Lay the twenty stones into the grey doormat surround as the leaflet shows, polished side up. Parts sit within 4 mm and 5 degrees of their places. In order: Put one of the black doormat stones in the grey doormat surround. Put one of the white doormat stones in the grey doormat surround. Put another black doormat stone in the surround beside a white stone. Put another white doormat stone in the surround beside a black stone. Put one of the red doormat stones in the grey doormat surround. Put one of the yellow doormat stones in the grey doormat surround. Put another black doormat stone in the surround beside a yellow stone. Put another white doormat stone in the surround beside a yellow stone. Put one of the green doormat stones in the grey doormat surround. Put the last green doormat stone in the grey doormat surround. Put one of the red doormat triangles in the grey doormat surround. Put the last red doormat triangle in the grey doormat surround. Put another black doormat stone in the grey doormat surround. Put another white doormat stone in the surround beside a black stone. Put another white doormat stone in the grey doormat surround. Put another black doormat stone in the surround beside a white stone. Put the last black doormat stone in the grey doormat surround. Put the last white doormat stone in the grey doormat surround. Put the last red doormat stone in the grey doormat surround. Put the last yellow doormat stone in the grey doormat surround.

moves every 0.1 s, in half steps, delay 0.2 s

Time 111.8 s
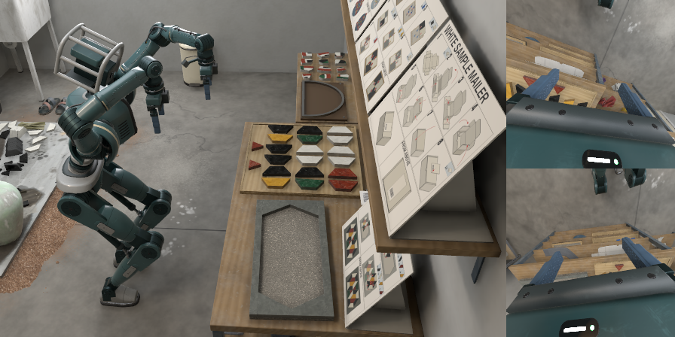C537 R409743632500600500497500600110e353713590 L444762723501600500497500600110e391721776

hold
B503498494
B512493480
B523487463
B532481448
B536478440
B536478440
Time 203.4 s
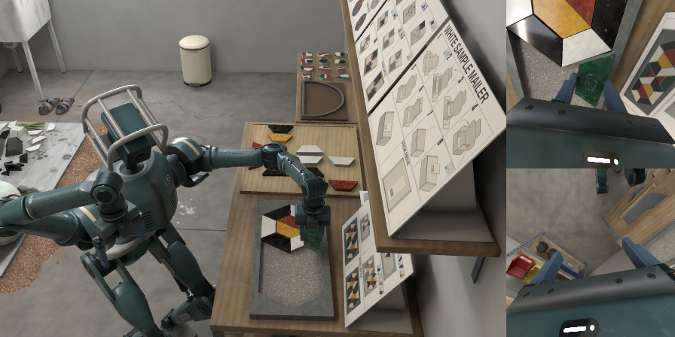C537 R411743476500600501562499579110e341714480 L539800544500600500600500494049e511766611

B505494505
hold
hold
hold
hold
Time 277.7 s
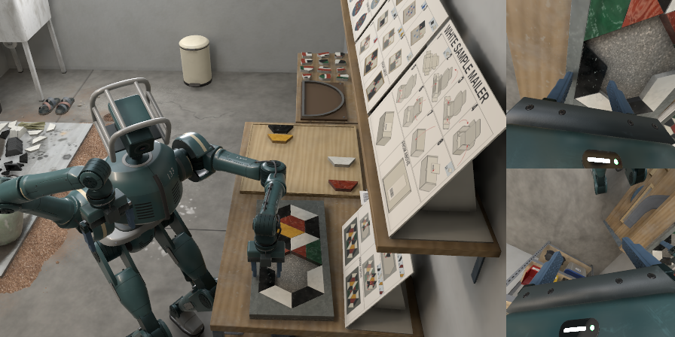C537 R399743491500600501572500570110e330714505 L502809517501600500600499496064e509768590

L511488599500480500500
L514494619500476500500
L515496629500472502500
L514498633500472502500
L514500635502472500500e500502635
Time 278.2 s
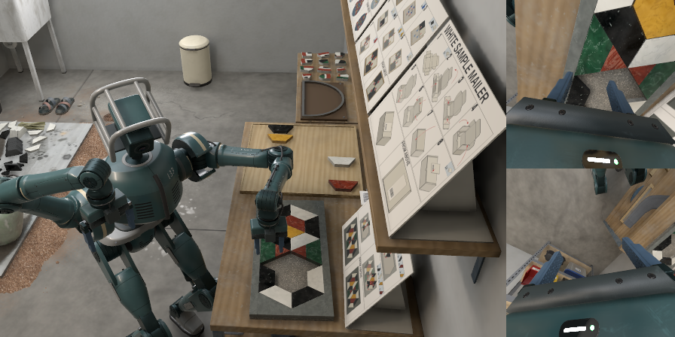C537 R399743491500600501572499570110e330714504 L505804539502600500599499512064e517767611

L512502636502472502500
L512500634502472502500
L514500633502472500500
L514500633500472500500
L512500636500472502500
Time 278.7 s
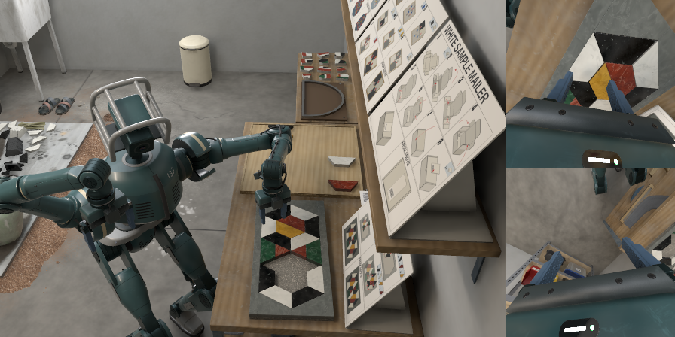C537 R399743491500600501572499570110e330714504 L509803579501600500592499540064e513769655

L512500636502472502500
L512500634502472500500
L512500634502472500500
L512500634502472502500
L512500634500474502500e386496570
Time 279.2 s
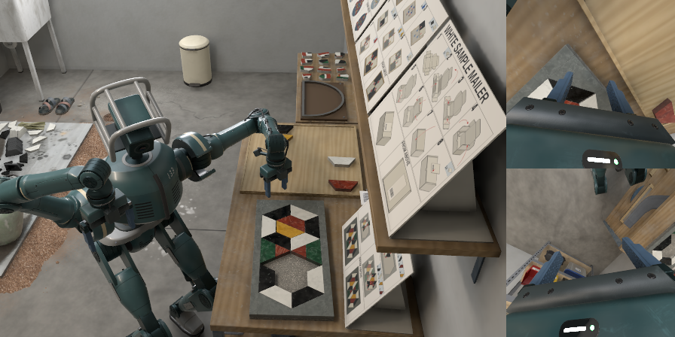C537 R399743491500600501572499570110e330714504 L512804612501600500579500561064e495771682

L512500634500474500500e377468561
L510500634502472500500e380438542
L510498634502472500500e392434524
L510496634502472500500
L510498634502472498500
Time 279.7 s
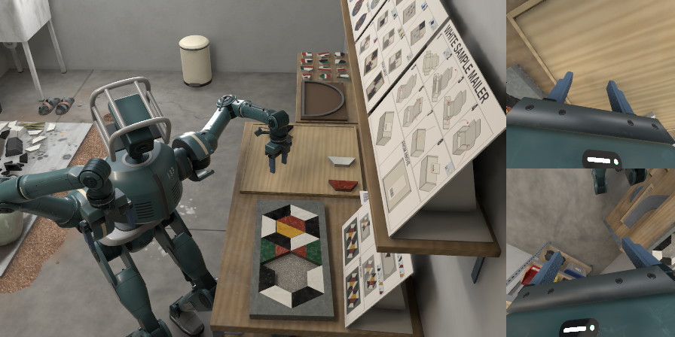C537 R399743491500600501572500570110e330714504 L515804649500600499561501579064e463765701

L509500632502472500500
L509500632500472500500
L509502632500472500500
L508504634502472500500
L507506628502474500500
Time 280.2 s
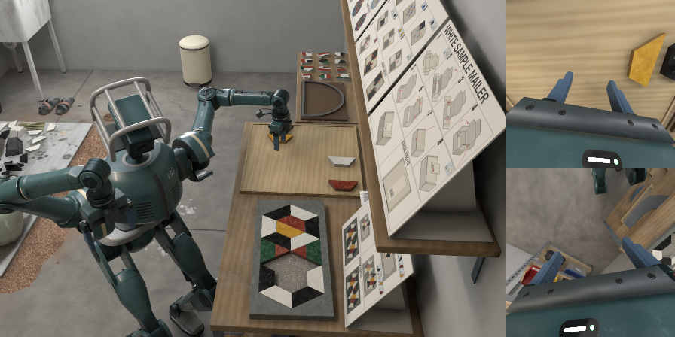C537 R399743491500600501572499570110e330714504 L518803686500600499538501593064e446760703

L508510620502476500500
L507516602500478500500
L507520580500482500500
L506522558502488500500
L507520535502492502500
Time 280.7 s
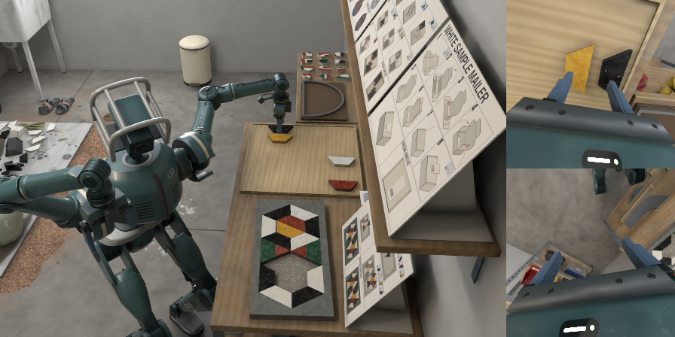C537 R399743491500600501572499570110e330714504 L520806720500600499515501599064e447760703

L504514518
hold
L500502500
hold
hold
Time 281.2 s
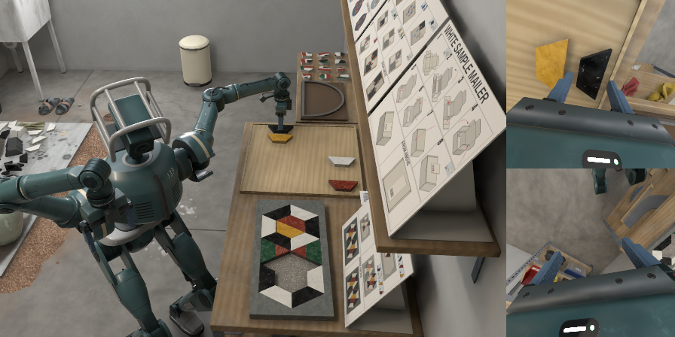C537 R399743491500600501572499570110e330714504 L521810729500600500508500600064e450761703

hold
hold
L500500498
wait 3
L500516500
L498532500498500500500
L498528500
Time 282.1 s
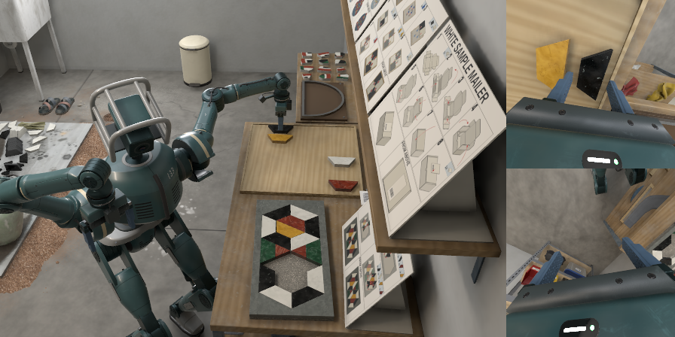C537 R399743491500600501572500570110e330714505 L521810729500600500508500600064e450762703

L500514500
hold
hold
hold
L500500500500500500460
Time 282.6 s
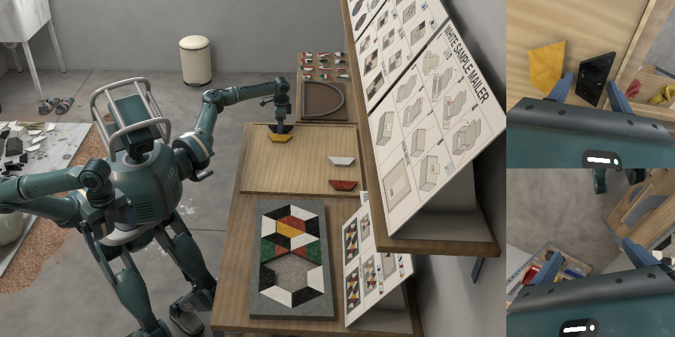C537 R399743491500600500572500570110e330714505 L520815729500600499508501600064e450763703

L500500500500500500460
L500500500500500500460
L500500500500500500460
L500500498500500500490
L500500498500500500490
L500490500500500500490
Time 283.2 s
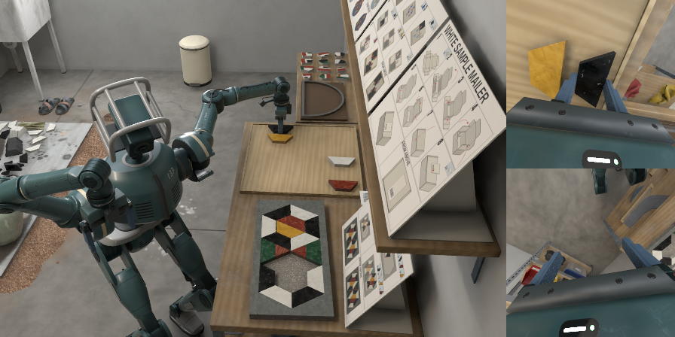C537 R399743491500600500572500570110e330714505 L520815729500600499508501600049e450763703

L500474500
L501462490
L501458474
L502464451500504500500
L504476427500506500500
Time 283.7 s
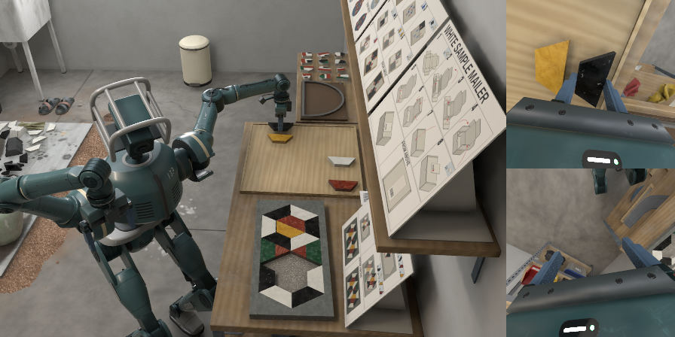C537 R399743491500600500572500570110e330714505 L520809727500600499508501600049e449761703

L507484402500506500500e490502501
L507490382500508500500
L507496370498510500500
L508500366498510500500
L508500366498510500500
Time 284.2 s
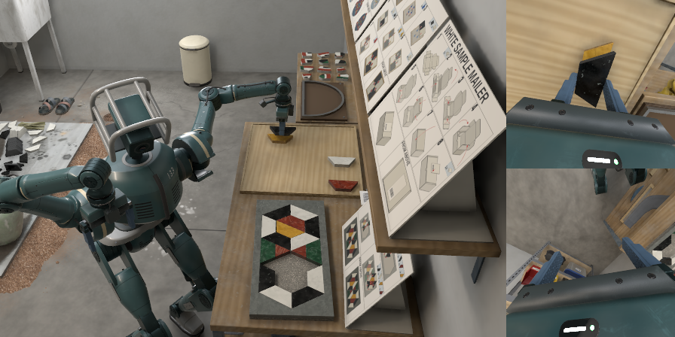C537 R399743491500600500572500570110e330714505 L522804705500600500513500599049e447760703

L508500366498510500500
L508500366498510500500
L510500365498510500500e569510487
L510500365498510498500
L508500366500510498500
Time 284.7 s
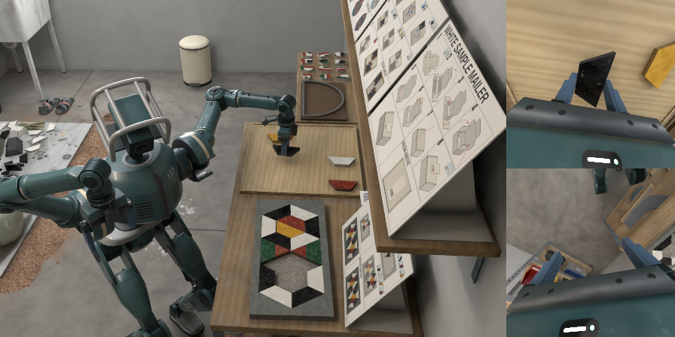C537 R399743491500600500572500570110e330714505 L523804665499600500523500597049e461760701

L506500366500510500500
L508500366498510500500
L510500365498508500500
L509500368498508500500
L507500368498510500500
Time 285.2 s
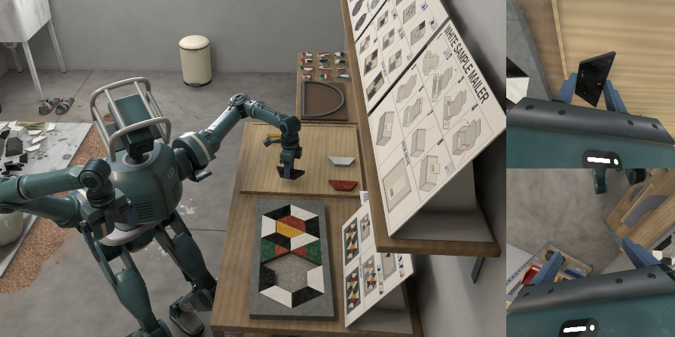C537 R399743491500600500572500570110e330714505 L525804632500600500532500595049e482763692

L509500368500510498500
L508500366500510498500e583540378
L506500366498510500500e566524372
L506498366498510500500e550500378
L506502366500510500500e537476386
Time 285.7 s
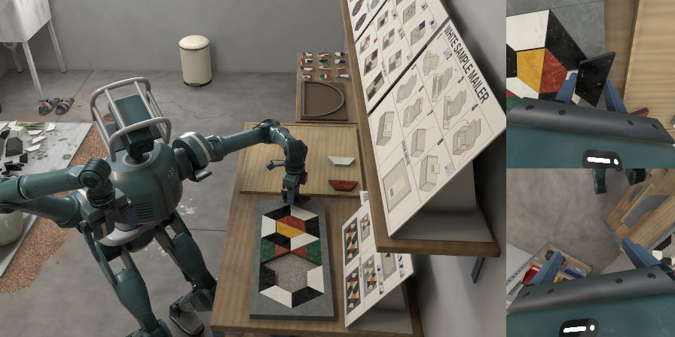C537 R399743491500600500572500570110e330714505 L528804592500600500541500591049e512777656

Re500500500 L508500366500510498500e525460388
L509500368498510498500e515468381
L509504372498510498500
L508508380498510498500
L506510396500508498500
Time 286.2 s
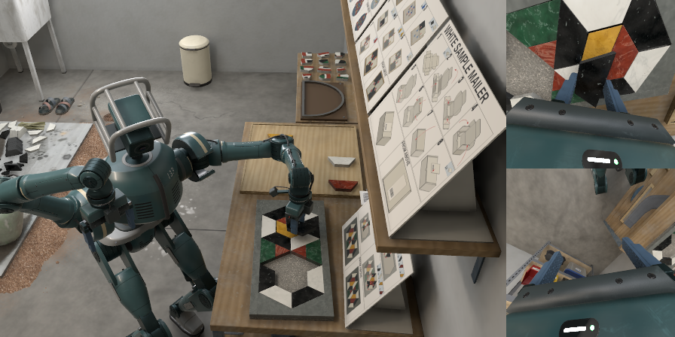C537 R399743491500600500572500570110e330714505 L529804555500600500549500587049e518771623

L505514417500506500500
L504516441498504500500
L505514465498504498500
L504510483
L501504494
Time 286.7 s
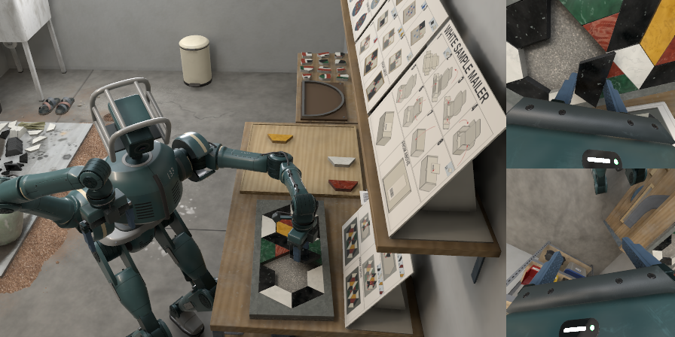C537 R399743491500600500572500570110e330714505 L530807533500600500553500585049e515771604

hold
hold
L500500500
L500504500500500502500
L498506500
L498506500
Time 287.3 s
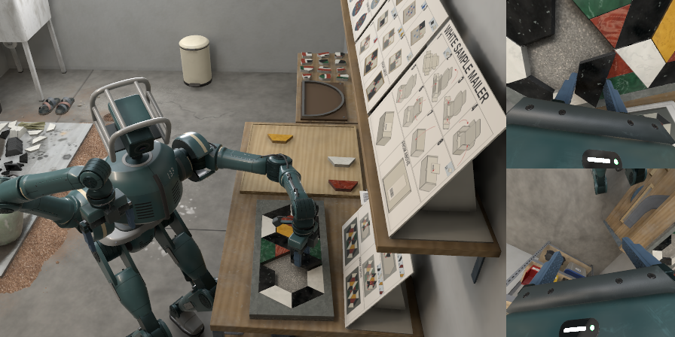C537 R399743491500600501572500570110e330714505 L530808531501600500554500584049e514771602

L500506500498500500500
L500508500
L500508502
L502506502
L506504501
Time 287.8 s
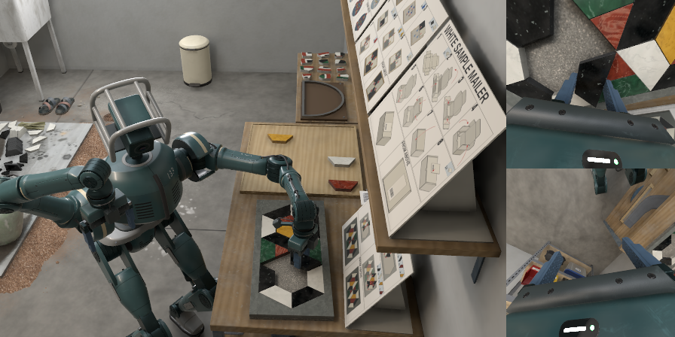C537 R399743491500600501572500570110e330714505 L530811531500600499554501584049e515773603

L506504501
L504502501
hold
hold
L500500502500500500515
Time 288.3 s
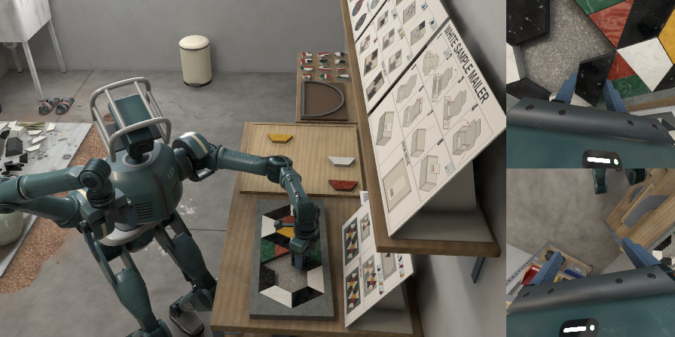C537 R399743491500600501572500570110e330714505 L531812531500600499554501584049e515773603

hold
hold
hold
L500494500
L500484500
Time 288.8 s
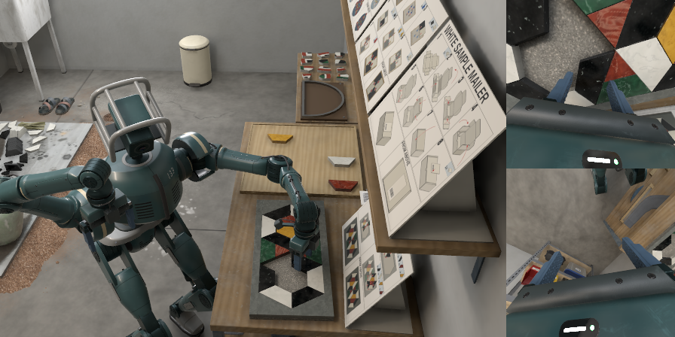C537 R399743491500600501572500570110e330714505 L531812531500600499554501584064e515773604

L499474508
L499470522500498500500
L500472546500494500500e512486543
L499478571500494500500e515492571
L500486595500492500500e516500589
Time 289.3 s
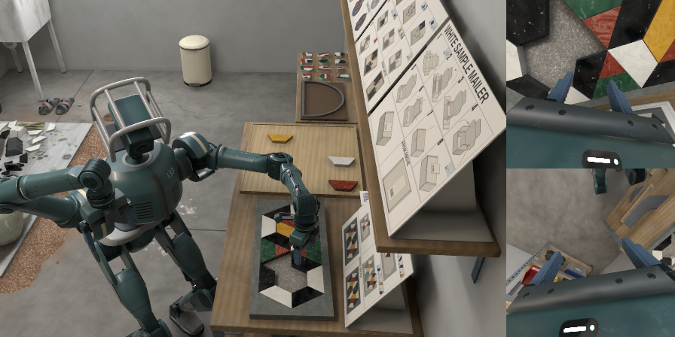C537 R399743491500600501572499570110e330714505 L531806536500600499553501585064e516771608

L503492613500490500500e510506608
L506498624502488500500e501506617
L511500628502488502500
L517500627500490502500
L521500626500490502500
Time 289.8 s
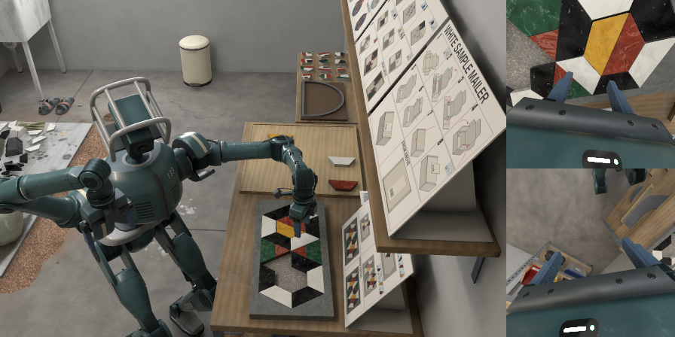C537 R399743491500600501572499570110e330714505 L533804567501600499544501590064e517772638

L527500626502488502500
L530500623502488500500
L536500622502488500500
L542498620502488500500
L546500617502490502500
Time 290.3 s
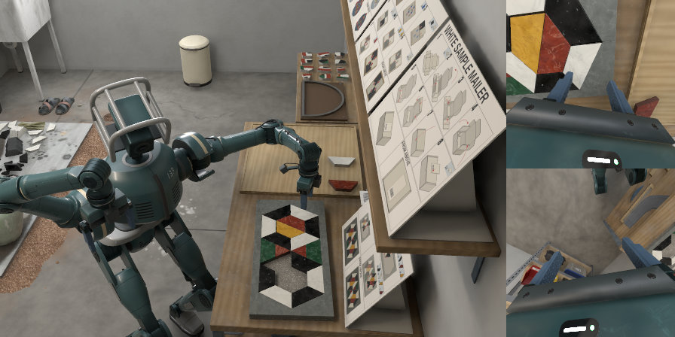C537 R399743491500600501572499570110e330714505 L541804601500600499534501594064e508772666

L550500616500490500500
L555500614500488500500
L561500613502488500500
L565500608502488500500
L568502606502488500500
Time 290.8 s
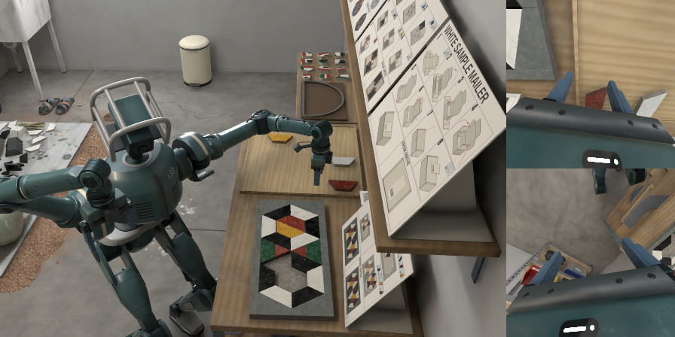C537 R399743491500600501572499570110e330714505 L554804630500600499525501597064e500771677

L570506600502490500500
L571508592502490498500
L563514576502492498500
L552518558502494498500
L540520541502494500500
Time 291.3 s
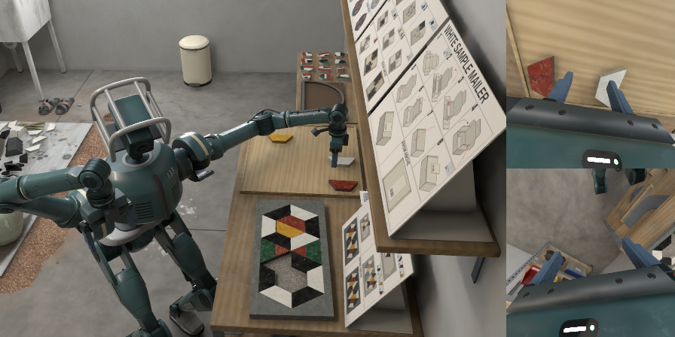C537 R399743491500600500572499570110e330714505 L574806659499600499515501599064e503772673

Re500500500 L525518525e515494476
L515512510
hold
hold
hold
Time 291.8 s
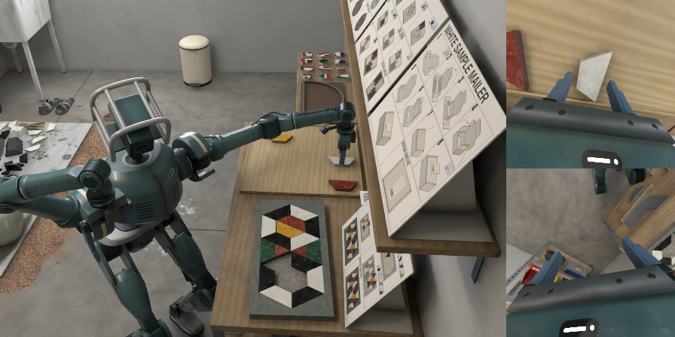C537 R399743491500600500572500570110e330714505 L580809666499600500512500599064e507771668

L500500500
L500508500
L502522500
L502526500
L500518500
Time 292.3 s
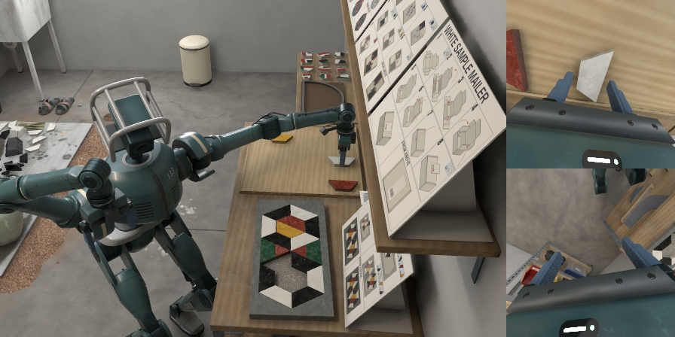C537 R399743491500600501572500570110e330714505 L580812666500600500512500599064e506772668

hold
hold
L500500500
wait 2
L500500500500500498460
L500500500500500498460
L500500500500500500460
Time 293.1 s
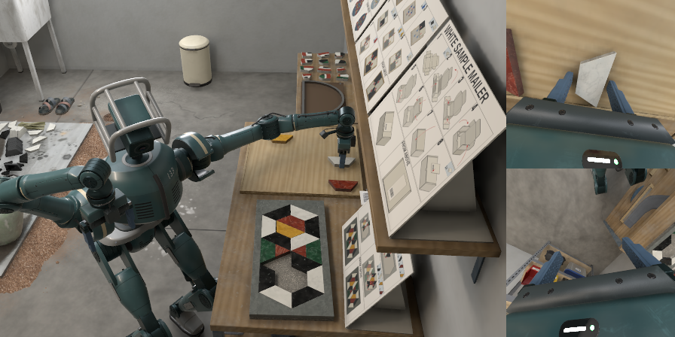C537 R399743491500600501572500570110e330714505 L580814666500600500512500599062e506772669

L500500500498500500460
L500500500498500500490
L500500500500500500490
L500492500500500500490
L500478500
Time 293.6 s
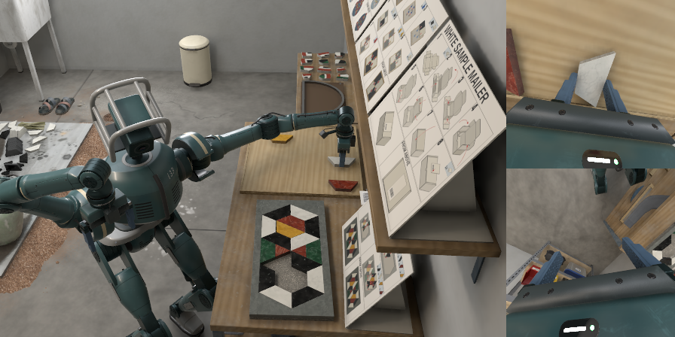C537 R399743491500600500572500570110e330714505 L580814666500600499512501599049e506772669

L495466493500498500500
L483460480
L469464464500494500500
L452474446500490500500
L440484425500490500500
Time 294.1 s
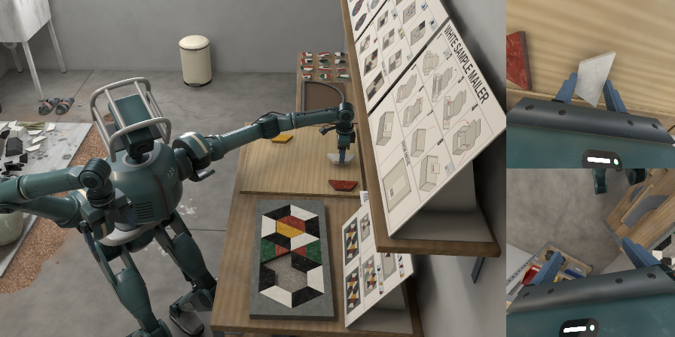C537 R399743491500600500572500570110e330714505 L578807663501600499510500599049e504771671

L429490405500488502500
L425496393498486502500
L429498388498484500500
L432500386498484500500
L434500384498486502500
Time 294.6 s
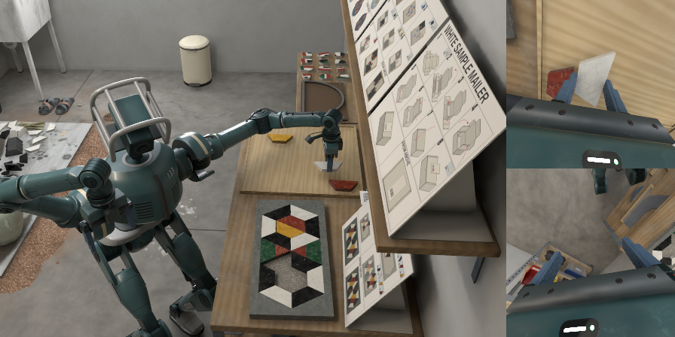C537 R399743491500600501572500570110e330714505 L560804640501600500499500600049e499771678

L438500381498486502500
L442500381498484502500
Re500500500 L444500378500484500500e539500442
L446500378500486500500e540496434
L448498378498486500500
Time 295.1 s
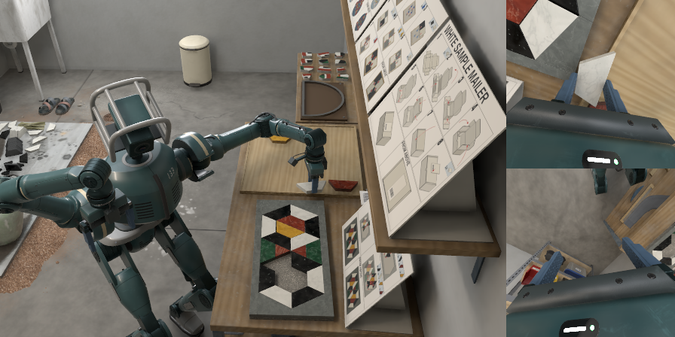C537 R399743491500600500572500570110e330714505 L543804608500600500484500599049e507772668

L450500380498486500500
L452500379498486500500
L452500379500484500500
L453502377500484500500e520492392
Re498500498 L455502377498486500500e512476393
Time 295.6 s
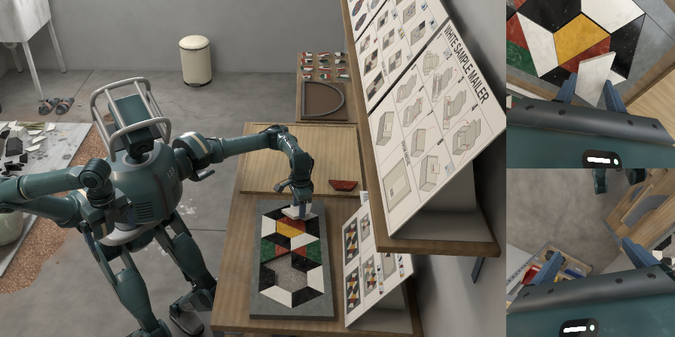C537 R399743491500600500572500570110e330714505 L528804575500600500471500596049e517772642

L458502382498486500500e503478399
Re502502502 L461506390498486500500
L467510403500488500500
L474514423500492500500
L483518446498494500500
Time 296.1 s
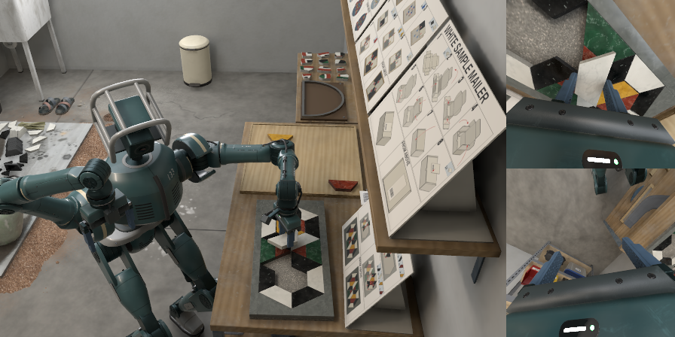C537 R399743491500600501572500570110e330714505 L516805543500600500458500591049e517768614

L490512467498496500500
L494508485
L497504494
hold
hold
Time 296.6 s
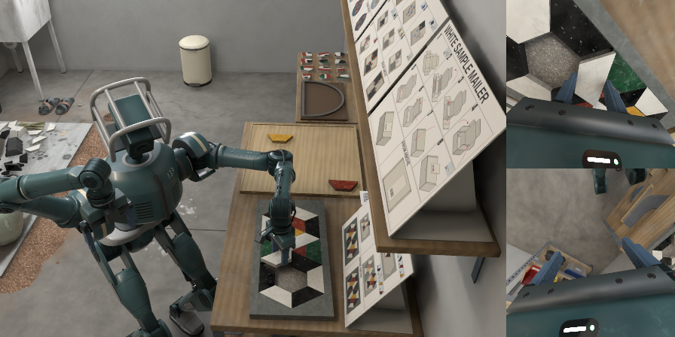C537 R399743491500600501572500570110e330714505 L512808532500600500454500589049e515769606

hold
L500502500
L500506498
L500508500
L500508500498500498500
L500508500
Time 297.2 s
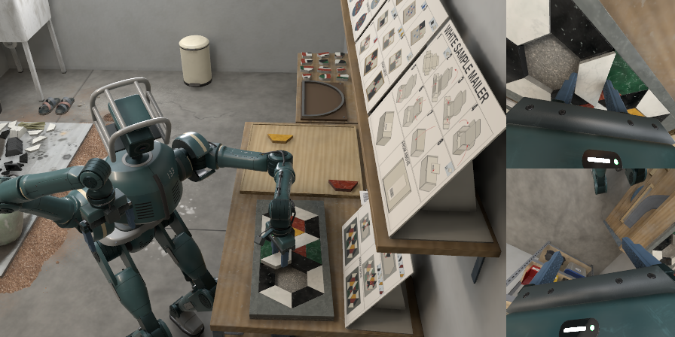C537 R399743491500600501572500570110e330714505 L512810532500600500455500589049e515770606

L500506500500500500500
L498504500
L498504500
L498504502
L498502502
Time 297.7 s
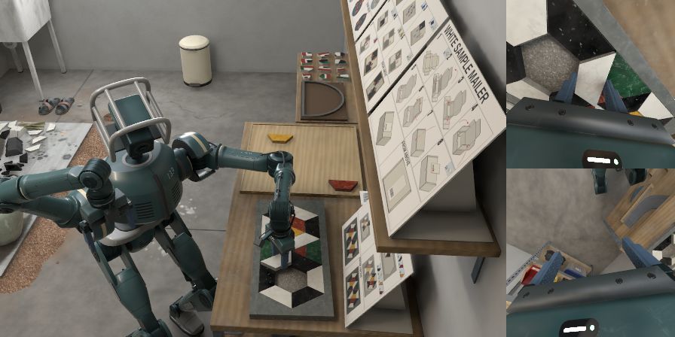C537 R399743491500600501572500570110e330714505 L512812532500600499455501589049e516771606

hold
hold
L500500500500500500515
hold
hold
hold
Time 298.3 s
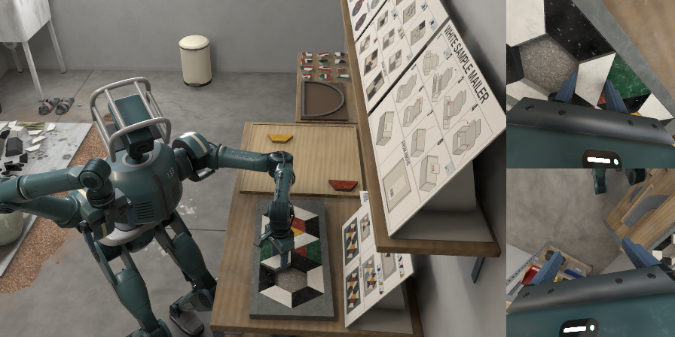C537 R399743491500600501572500570110e330714505 L512812532500600499454501589058e516771607

L500498500
L500488500
L500478502
L502470516500502500500
L506468533500506500500
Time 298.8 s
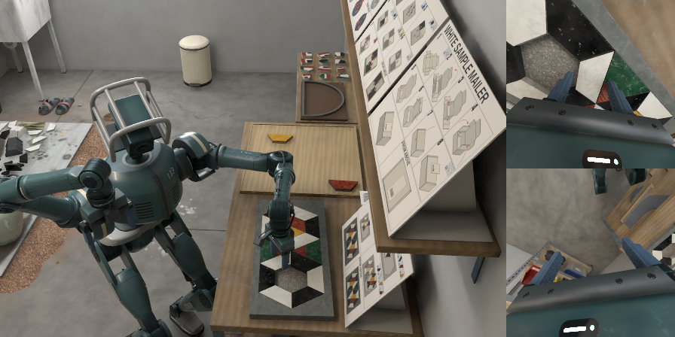C537 R399743491500600501572500570110e330714505 L512810532500600499455501589064e516770607

L512474557500508500500
L516482579500510500500
L521490600500514500500
L525496614502516500500
L528498619502516502500
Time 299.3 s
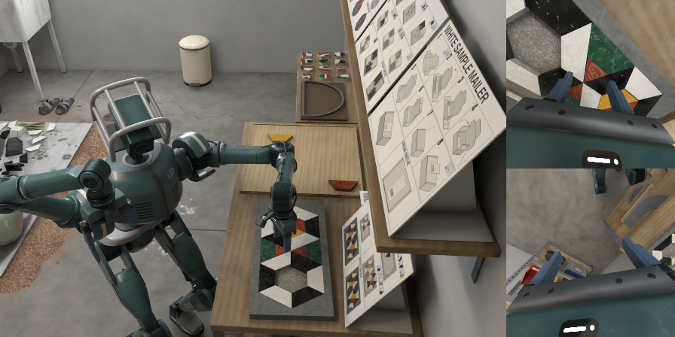C537 R399743491500600501572499570110e330714505 L516804550501600499463501593064e518769623

L530498619502516502500
L534500619500516500500
L538500618500516500500
L540500616502516502500
L543500613502516502500
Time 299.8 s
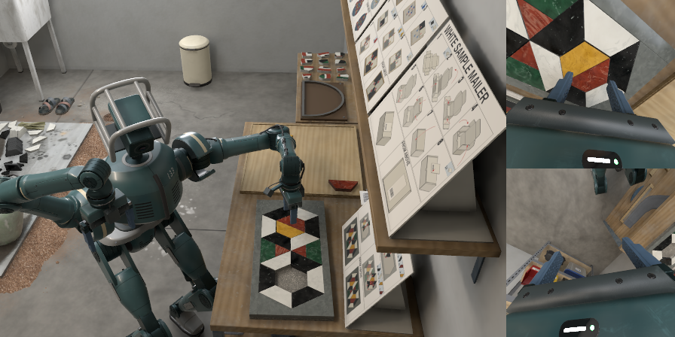C537 R399743491500600501572499570110e330714505 L525803583500600499477501597064e513771654

L549500613502516500500
L557500609502516500500
L564500604502516500500
L574500599502516500500
L586500587502518500500
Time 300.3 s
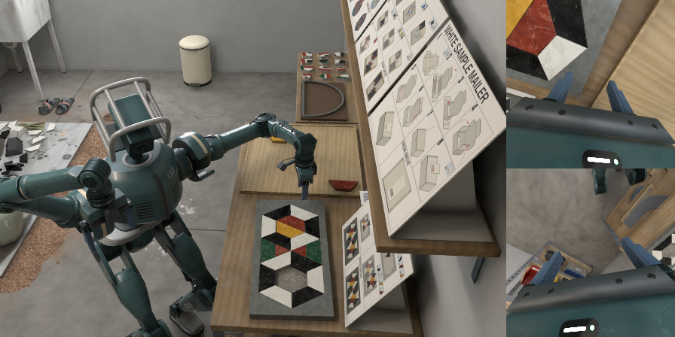C537 R399743491500600501572499570110e330714505 L540803613500600499492501600064e502771674

L596504572500518500500
L601508545500516498500
Re500500500 L600512523502514498500e538496449
L587516503502512500500
L569518491502510498500
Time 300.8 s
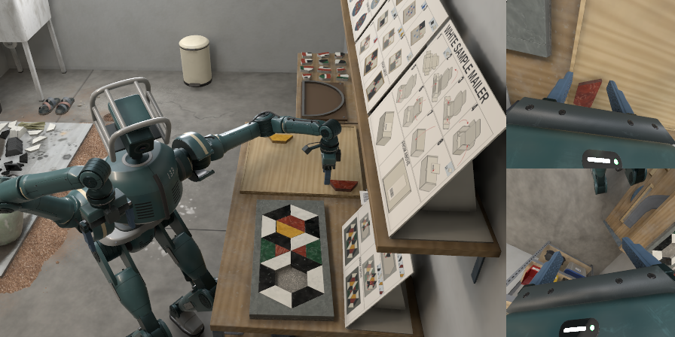C537 R399743491500600500572500570110e330714505 L563805629499600499506501600064e503772673

L545520488
L527516490502504498500
L513508494
hold
hold
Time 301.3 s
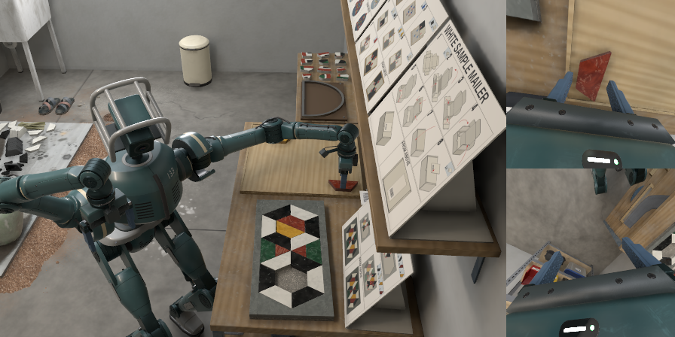C537 R399743491500600500572500570110e330714505 L576809628500600500513500599064e511771661

L500500498
L500504498
L502516500
L502528502498500500500
L502524502
L500512500
